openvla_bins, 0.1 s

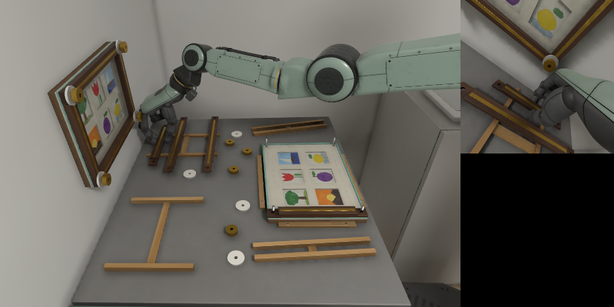R -204 -48 946, -1 81 58, -100 -2 2, 17, tips 19 38 149, 31 74 150, 8 75 150, -14 51 68. Base. Camera 1306, -4 -81 -58

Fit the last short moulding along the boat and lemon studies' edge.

129 127 128 128 128 128 5 128 128 128 128 128 128 128 128 128 128 128 128 128 128 128
